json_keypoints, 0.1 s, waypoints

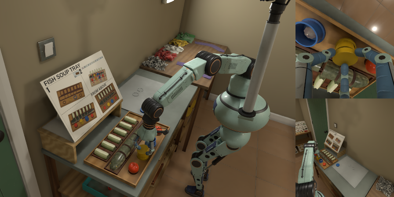R 335 588 66, 5 0 -100, 2 100 1, 40, tips 0 -31 146, 28 17 146, -19 11 143. Base. Camera 95 1321 885, 27 -78 -56, -91 -40 11
{"arm": {"points": [329.3, 586.9, 186.2, 334.4, 557.4, 66.2, 335.7, 617.7, 66.5], "thumb": [0.0, -30.7, 145.5], "index": [27.5, 16.9, 145.9], "middle": [-18.7, 10.6, 143.0]}, "base": [0.0, 0.0, 0.000]}

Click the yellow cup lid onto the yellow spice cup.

{"arm": {"points": [329.9, 586.9, 182.0, 335.2, 564.7, 62.1, 336.0, 609.9, 62.3], "thumb": [1.0, -21.0, 142.5], "index": [16.2, 4.3, 141.0], "middle": [-18.3, 12.0, 143.3]}, "base": [0.0, 0.5, 0.000]}
